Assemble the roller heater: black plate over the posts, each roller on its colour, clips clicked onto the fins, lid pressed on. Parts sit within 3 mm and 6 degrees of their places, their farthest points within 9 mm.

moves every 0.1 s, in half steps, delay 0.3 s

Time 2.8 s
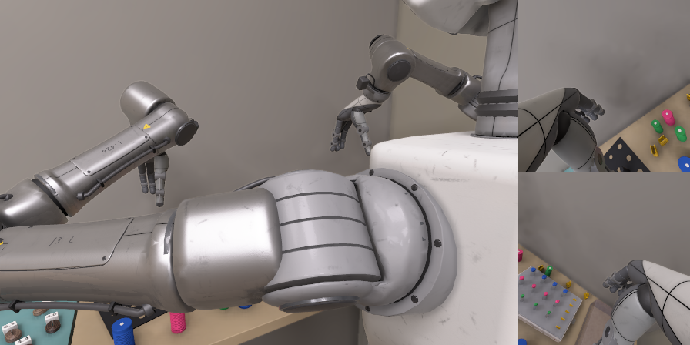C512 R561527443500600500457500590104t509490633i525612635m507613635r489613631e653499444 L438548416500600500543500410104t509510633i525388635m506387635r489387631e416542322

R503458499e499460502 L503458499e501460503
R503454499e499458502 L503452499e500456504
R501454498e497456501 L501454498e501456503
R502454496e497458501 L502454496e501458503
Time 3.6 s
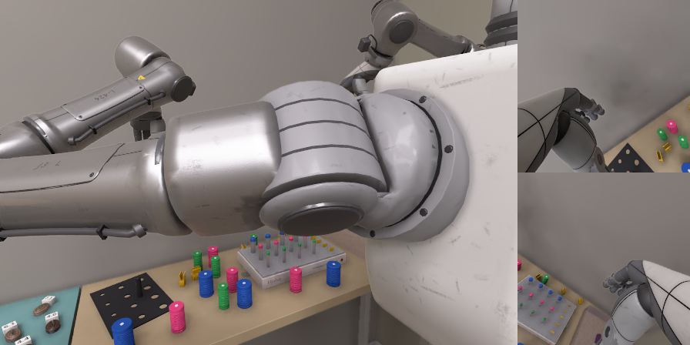C512 R561508443500600500457500590104t509490633i525612635m507613635r489613631e653480444 L438529416500600500543500410104t509510633i525388635m506387635r489387631e415523322

R503458499e499460502 L501456498e501460503
R501454498e497458501 L501454498e500458504
R502456496e497460501 L502456496e500462504
R502460496e499464502 L502460496e500464504
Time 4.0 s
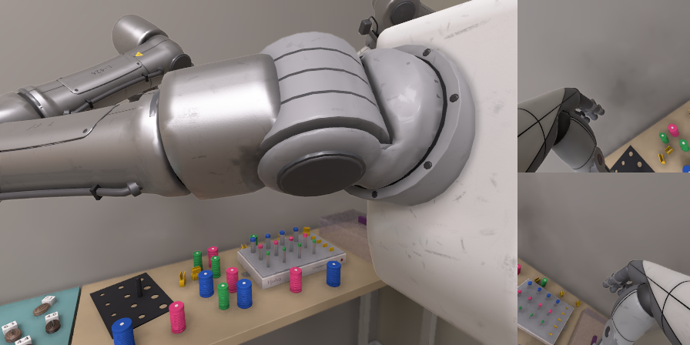C512 R561499443500600500457500590104t509490633i525612635m507613635r489613631e653472444 L438520416500600500543500410104t509510633i525388635m506387635r489387631e415514322

R503462497e499464502 L503462499e500464504
R503464499e499464502 L503464499e501464503
R503470499e500466504 L503470499e502468501
R503482499e498480504 L502482496e499480502
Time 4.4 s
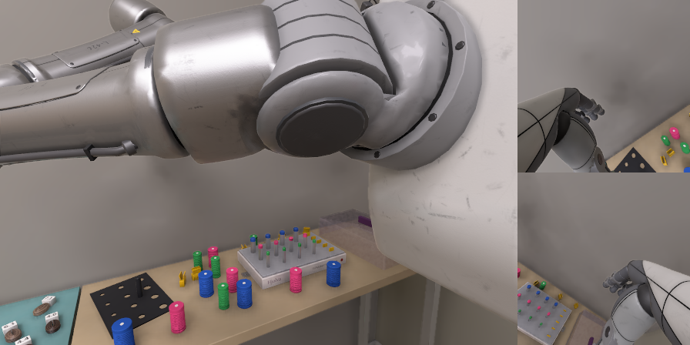C512 R561491443500600500457500590104t509490633i525612635m507613635r489613631e653463443 L438511416500600500543500410104t509510633i525388635m506387635r489387631e415506322

L502492496
hold
R501496498
L503496499
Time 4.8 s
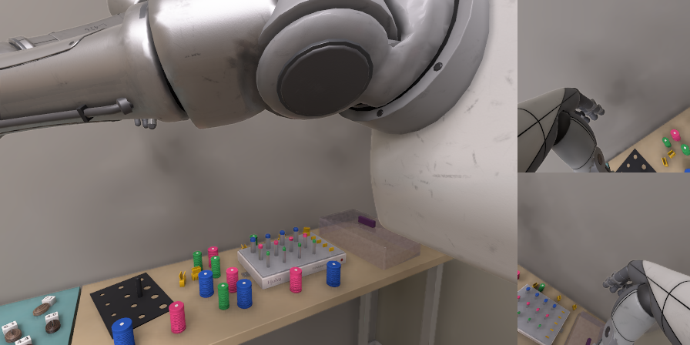C512 R561486443500600500457500590104t509490633i525612635m507613635r489613631e653456444 L438507416500600500543500410104t509510633i525388635m506387635r489387631e416499322

hold
Lm500501500
Li498500500m499513501r500507501
Li495500500m499546486r499535497
Li493500500m499557464r499565471
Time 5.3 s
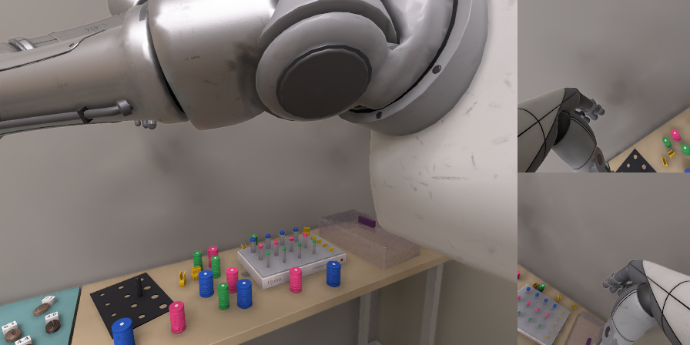C512 R561486443500600500457500590104t509490633i525612635m507613635r489613631e653456444 L438507416500600500543500410104t509510633i525388635m506387635r489387631e416499322

Li494500500m501547451r500558449
Lm501521463r500531446
Lm501506483r500507468
Lm501502492r501501488
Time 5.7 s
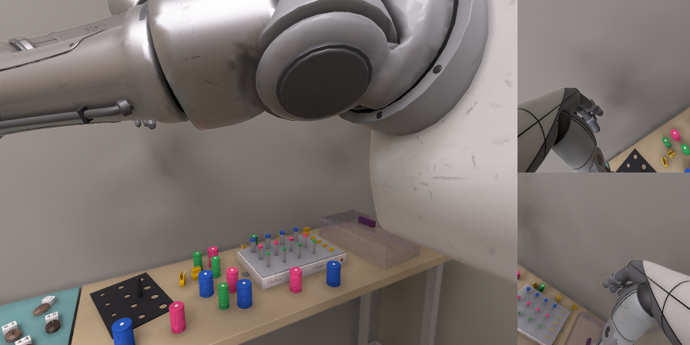C512 R561486443500600500457500590104t509490633i525612635m507613635r489613631e653456444 L438507416500600500543500410084t509510633i520388635m506432621r489425626e416499322

Lm500501495r501500496
hold
L501500498t500496501i499507501
L499510497500504500500t501493501i499510501
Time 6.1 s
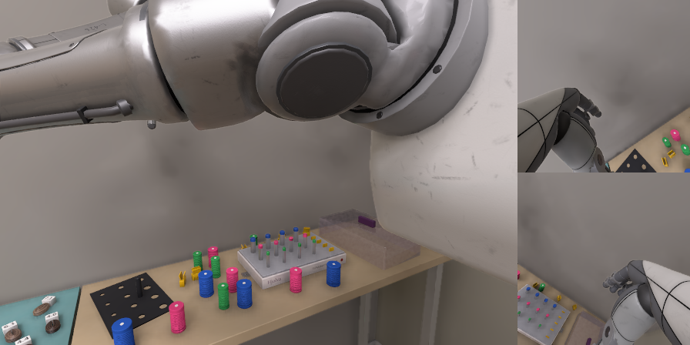C512 R561486443500600500457500590104t509490633i525612635m507613635r489613631e653456444 L438507416500600500543500410074t509510633i517388634m507452584r488457573e416499322

L496526498500510500500t502490501i500512501
L491552496500520500500t502489500i500510500
L484576496500528500500t502491500i500510500
L480594496500534500500t502491500i500511500
